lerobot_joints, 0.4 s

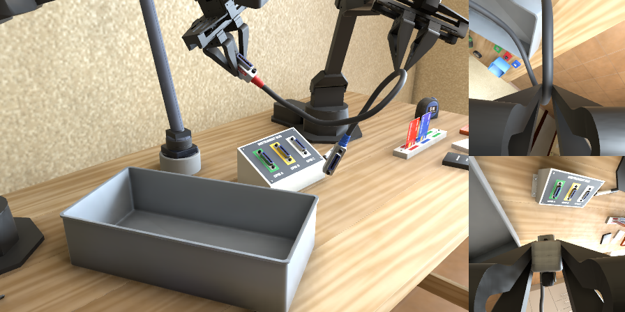R joints 62 10 65 5 81 46, 276 -36 302, 12 40 -91, -28 89 35, 19. L joints 30 26 44 27 79 -6, 503 112 318, 18 -62 -76, 66 65 -38, 9. Camera 900 -549 475, -72 58 -39, 63 78 -2
{"right_j1.pos": 61.5, "right_j2.pos": 10.2, "right_j3.pos": 65.3, "right_j4.pos": 5.0, "right_j5.pos": 80.6, "right_j6.pos": 46.5, "right_grip.pos": 29, "left_j1.pos": 29.7, "left_j2.pos": 25.9, "left_j3.pos": 44.4, "left_j4.pos": 27.3, "left_j5.pos": 79.4, "left_j6.pos": -6.3, "left_grip.pos": 14}

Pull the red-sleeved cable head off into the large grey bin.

{"right_j1.pos": 56.3, "right_j2.pos": -8.4, "right_j3.pos": 86.0, "right_j4.pos": 7.9, "right_j5.pos": 78.2, "right_j6.pos": 34.6, "right_grip.pos": 14, "left_j1.pos": 40.1, "left_j2.pos": 24.3, "left_j3.pos": 45.1, "left_j4.pos": 20.9, "left_j5.pos": 72.6, "left_j6.pos": 16.5, "left_grip.pos": 0}
